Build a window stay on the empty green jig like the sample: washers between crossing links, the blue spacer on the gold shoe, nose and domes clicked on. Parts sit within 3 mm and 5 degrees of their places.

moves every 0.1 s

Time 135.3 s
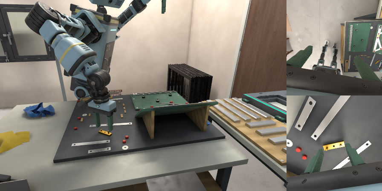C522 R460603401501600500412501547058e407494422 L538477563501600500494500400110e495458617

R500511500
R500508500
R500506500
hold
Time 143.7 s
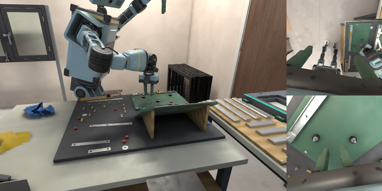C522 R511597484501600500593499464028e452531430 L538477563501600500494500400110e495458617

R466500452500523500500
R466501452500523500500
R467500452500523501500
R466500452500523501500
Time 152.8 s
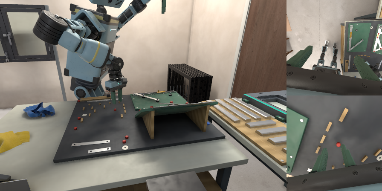C522 R464597457501600500438500421035e413501421 L538477563501600500494500400110e495458617

R452500475
R450500478500501500500
R448500482
R448500485
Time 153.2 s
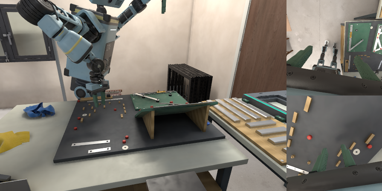C522 R441597449501600500438500422035e399484426 L538477563501600500494500400110e495458617

R448502486e479472516
R453504488
R468509492
R482511496
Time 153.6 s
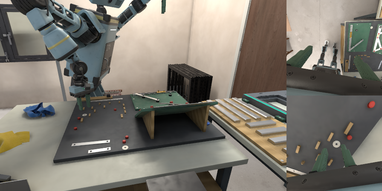C522 R424600445501600500438500422035e393475431 L538477564501600500494500400110e495458617

R493507498
hold
hold
R501507500
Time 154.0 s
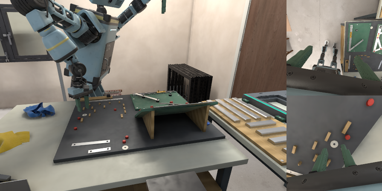C522 R423601444501600499438500422035e392476431 L538477563501600500494500400110e495458617

R502515499500501500500
R502517499
R500514500
R500510500
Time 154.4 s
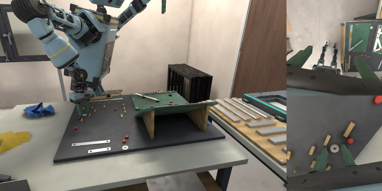C522 R424608444501600500437500422035e394483428 L538477563501600500494500400110e495458617

R500506500
R500503500
hold
hold
R500500500500500500465
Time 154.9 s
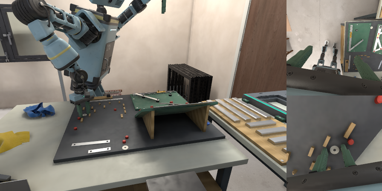C522 R424609444501600500437500422035e394485428 L538477563501600500494500400110e495458617

hold
hold
hold
hold
hold
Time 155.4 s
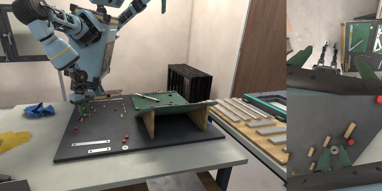C522 R424609444501600499437500422022e394485428 L538477563501600500494500400110e495458617

R500493500
R504487501
R520484506500499500500
R537484510
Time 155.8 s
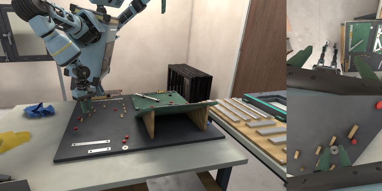C522 R429604445501600499438500422022e394482428 L538477563501600500494500400110e495458617

R548489512500498500500
R552495513e517526488
R552498517500499500500
R551498519500499500500
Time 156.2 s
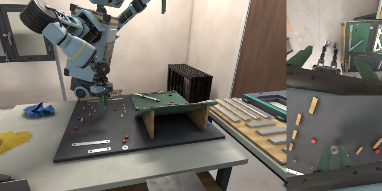C522 R451601452501600499439500421022e402491424 L538477563501600500494500400110e495458617

R549497523500498500500
R548497527500498499500
R546496531
R543495533500499500500
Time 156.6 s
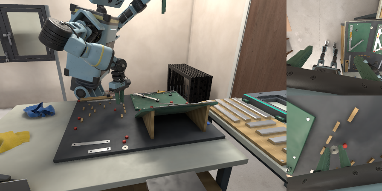C522 R472599464501600500441500419022e416507420 L538477563501600500494500400110e495458617

R540494535500498500500
R539493537
R538493538500499499500
R537493538500498499500e548529516
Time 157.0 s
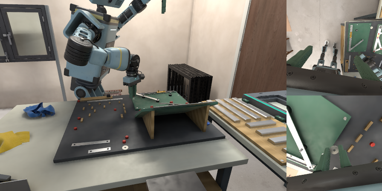C522 R489596480501600500442501418022e435523423 L538477563501600500494500400110e495458617

R537493539e550525520
R536493538500499500500
R529494530500499500500
R520497521
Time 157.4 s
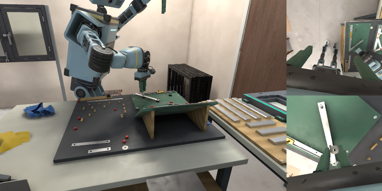C522 R503593494501600500444500417022e455533432 L538477564501600500494500400110e495458617

R509499510
hold
R500500500
R500500500
R500501500
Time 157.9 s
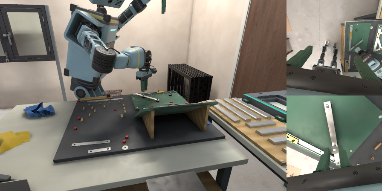C522 R504593496501600500444501417022e458534434 L538477563501600500494500400110e495458617

R498508501
R496514501
R496513501
R498509501500498500500
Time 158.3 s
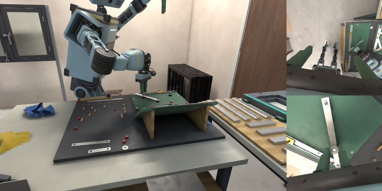C522 R503598496501600500444500417022e457536434 L538477563501600500494500400110e495458617

R500507501500492500500
R500506500500485500500
R500506500500482500500
R500506500500483500500
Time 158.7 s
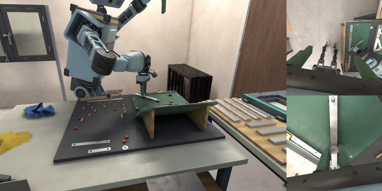C522 R503600496501600500460500408022e457536434 L538477563501600500494500400110e495458617

R500506501500489500500
R500505500
R500503500
hold
hold
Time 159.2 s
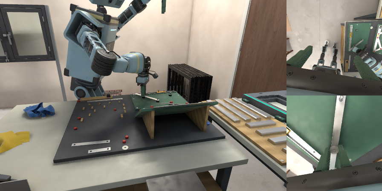C522 R503602496501600500470500405022e457537435 L538477563501600500494500400110e495458617

R500501500500500500510
R500501500500500500509
hold
hold
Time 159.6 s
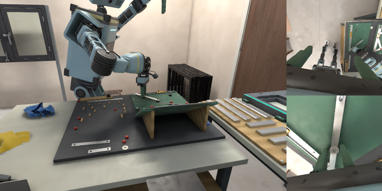C522 R503602496501600500470500405031e457537435 L538477563501600500494500400110e495458617

R499495499
R498485497500501500500
R493482486500502500500
R483489468500504500500
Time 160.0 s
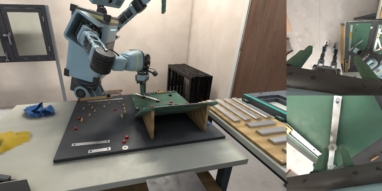C522 R502598494501600500468500405031e455534432 L538477564501600500494500400110e495458617

R475497455500505500504
R474500451500504500500
R474500451500504500500
R474500451500505500500
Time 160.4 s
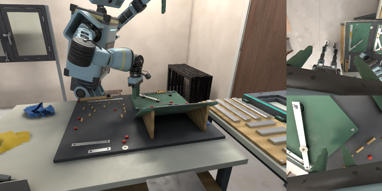C522 R491597474502600500462500407035e435522423 L538477563501600500494500400110e495458617

R477500451500505501500
R480500450500505501500
R483500448500504500500
R486500447500504500500
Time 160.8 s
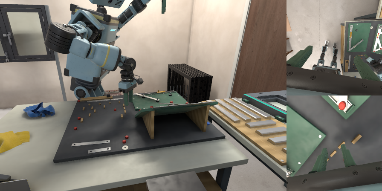C522 R481597452501600500456500410035e419509420 L538477563501600500494500400110e495458617

R491500446500505500500
R494500445500505500500e483487501
R497500445499504500500e488495501
R501499446499504500500e495498501
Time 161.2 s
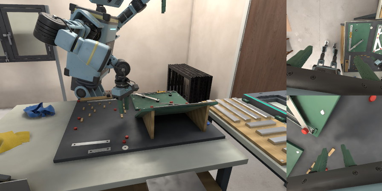C522 R478596428502600500450500414035e411502421 L538476563501600500494500400110e495457617

R503502447500505501500
R508498446500505500500
R509499445500505500500
R508502446499504500500
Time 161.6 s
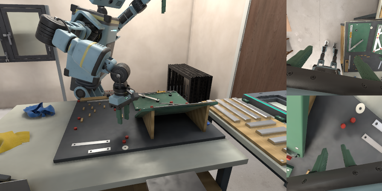C522 R480596408501600500444501417035e414505420 L538477563501600500494500400110e495459617

R509502446499504500500
R509502446499505500500
R507505454500504500500
R505510468500503500500
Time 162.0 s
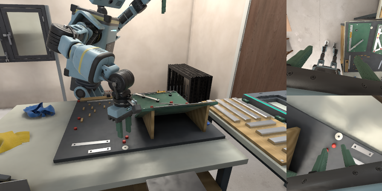C522 R483598383501600501439501421035e423512420 L538477563501600500494500400110e495459617

R503510484
R501505494
R500501499
R500500500499500500500
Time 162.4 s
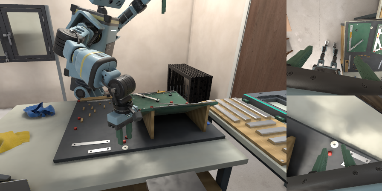C522 R484600378501600501437501422035e427516421 L538477563501600500494500400110e495459617

hold
hold
R500508500
R499516499
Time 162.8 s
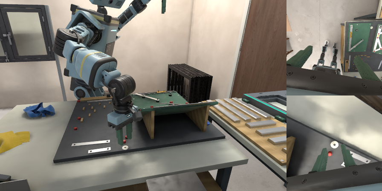C522 R484601378501600500437500422035e427516421 L538477563501600500494500400110e495459617

R499518499
R500514499
R501510500
R500507500
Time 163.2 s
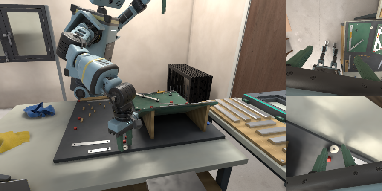C522 R484608378501600500437500422035e429519421 L538477563501600500494500400110e495459617

hold
hold
R500500500500500500465
hold
